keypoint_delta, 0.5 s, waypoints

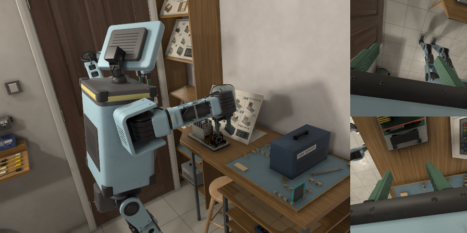R 195 656 1303, 1 100 1, 86 -1 52, 68. L -243 443 1616, 0 100 0, 51 0 -86, 110. Base. Camera 791, -4 39 92, 99 12 0

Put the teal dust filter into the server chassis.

R553472389489500493512500507 L501500500499500500499499500 B501500500
